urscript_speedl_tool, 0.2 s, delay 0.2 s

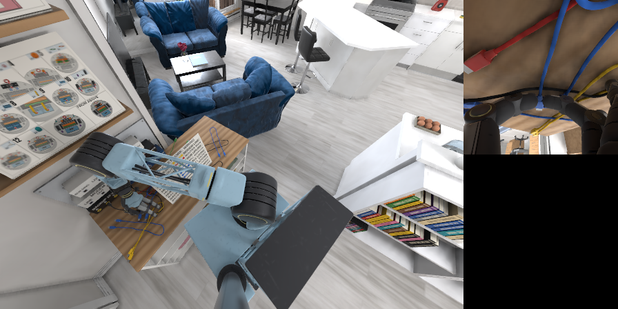R -600 1062 226, 9 91 -40, 99 -6 9, 7, tips 0 -17 159, 30 112 166, 0 13 160, -30 110 168. Base. Camera 1898, 0 84 54, 100 0 0

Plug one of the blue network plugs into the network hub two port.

speedl(in_tool([-0.029, 0.006, -0.066, 0.00, 0.00, 0.00]), a=5)
rq_move(255)
set_thumb([0.000, 0.000, 0.000])
set_index([0.000, -0.018, 0.009])
set_middle([0.000, 0.000, 0.000])
set_ring([0.000, -0.023, 0.012])
set_base([0.000, 0.000, 0.00])
